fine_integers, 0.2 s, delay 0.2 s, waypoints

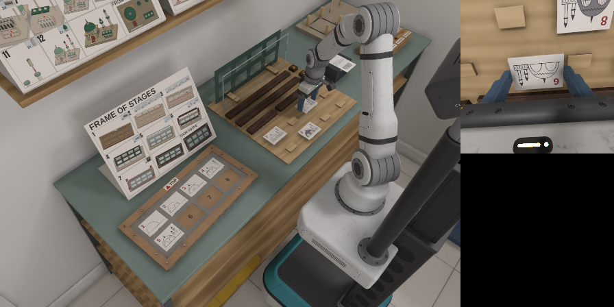R 453 -242 66, 1 -1 -100, 0 100 -1, 81. Base. Camera -80 797 1129, 42 -46 -78, -72 -69 2
45276,-24175,6555,-24,31363,-127,8113,0,0,0

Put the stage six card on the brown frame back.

44830,-12141,7555,30,31383,-74,7586,32,0,-1
